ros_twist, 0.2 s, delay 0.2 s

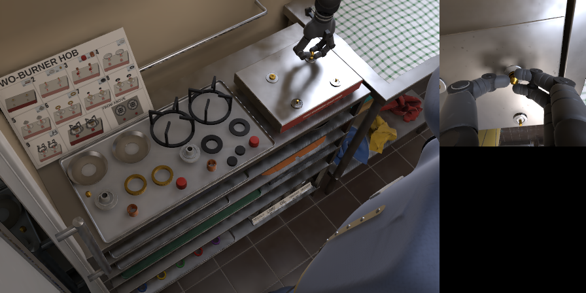R 648 -595 79, 0 0 -100, -38 -92 0, 5, tips 0 -16 159, 15 12 160, -15 10 160. Base. Camera 143 457 1229, 34 -40 -85, -71 -70 4

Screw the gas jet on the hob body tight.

twist: {linear: {x: 0.005, y: 0.000, z: 0.000}, angular: {x: 0.01, y: 0.01, z: -1.84}}
gripper: {position: 0.000}
thumb: {thumb_x: 0.000, thumb_y: 0.008, thumb_z: 0.001}
index: {index_x: 0.000, index_y: 0.000, index_z: 0.000}
middle: {middle_x: 0.000, middle_y: -0.008, middle_z: 0.003}
cmd_vel: {linear: {x: 0.000, y: 0.000}, angular: {z: 0.00}}
